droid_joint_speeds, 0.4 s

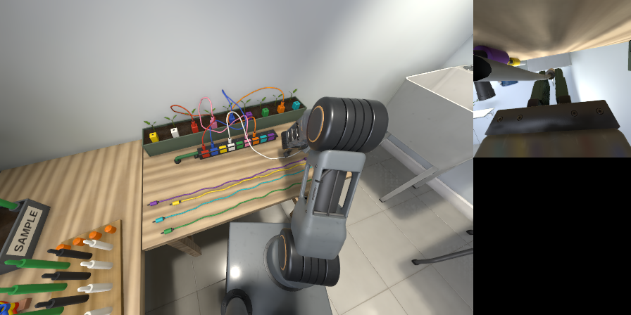R joints 6 27 120 -99 48 -38, 521 -184 53, 39 -77 -50, 90 44 1, 13. Torso joints 343. Base. Head 1 53. Camera 14 168 603, 60 1 -80, 2 -100 0

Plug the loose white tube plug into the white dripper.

[-0.17, -0.48, -0.24, 1.13, 0.06, -0.87, 1.00, 0.000, 0.000, 0.000, 0.000, 0.00, 0.00]
